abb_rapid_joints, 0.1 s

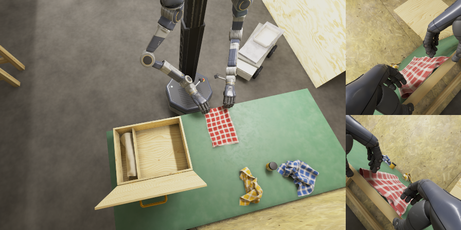R joints 53 47 -127 80 -65 -35 125, 529 -85 867, 54 22 -81, 75 31 59, 44, tips 15 17 125, 20 77 125, 4 77 125, -13 77 122, -28 79 110. L joints 88 11 -114 80 -15 -3 25, 527 61 867, 54 -22 -81, -75 31 -58, 44, tips 15 -17 125, 21 -76 125, 4 -76 125, -13 -77 121, -28 -79 109. Torso joints 698. Base. Camera 1002 -435 2060, -38 9 -92, 24 97 0
T_ROB_R: MoveAbsJ [52.7,47.2,-127.2,79.9,-65.0,-35.1,124.8], vmax, fine, tool0;
T_ROB_R: g_MoveTo 44.1;
T_ROB_R: Set_thumb [15.4,17.5,124.7];
T_ROB_R: Set_index [20.5,76.6,125.2];
T_ROB_R: Set_middle [3.7,76.6,125.3];
T_ROB_R: Set_ring [-12.7,77.1,121.6];
T_ROB_R: Set_little [-27.6,78.9,109.5];
T_ROB_L: MoveAbsJ [88.2,10.9,-113.8,79.7,-15.0,-3.0,25.5], vmax, fine, tool0;
T_ROB_L: g_MoveTo 44.1;
T_ROB_L: Set_thumb [14.9,-17.0,124.8];
T_ROB_L: Set_index [21.2,-76.0,125.4];
T_ROB_L: Set_middle [3.9,-76.3,125.5];
T_ROB_L: Set_ring [-12.5,-76.8,121.3];
T_ROB_L: Set_little [-28.0,-79.1,109.4];
Set_torso [698.4];
Set_base [0.0,0.0,0.0];

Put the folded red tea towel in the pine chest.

T_ROB_R: MoveAbsJ [52.1,46.5,-127.0,78.6,-66.2,-35.1,125.9], vmax, fine, tool0;
T_ROB_R: g_MoveTo 44.5;
T_ROB_R: Set_thumb [15.4,16.6,124.7];
T_ROB_R: Set_index [20.4,77.1,125.2];
T_ROB_R: Set_middle [3.7,76.5,125.3];
T_ROB_R: Set_ring [-12.7,76.9,121.6];
T_ROB_R: Set_little [-27.6,79.9,109.5];
T_ROB_L: MoveAbsJ [89.8,9.4,-114.1,78.3,-16.0,-1.6,24.7], vmax, fine, tool0;
T_ROB_L: g_MoveTo 44.3;
T_ROB_L: Set_thumb [14.8,-17.2,124.3];
T_ROB_L: Set_index [21.2,-75.8,125.4];
T_ROB_L: Set_middle [4.0,-77.0,125.5];
T_ROB_L: Set_ring [-12.5,-76.6,121.3];
T_ROB_L: Set_little [-27.9,-78.6,109.4];
Set_base [0.1,0.0,0.0];
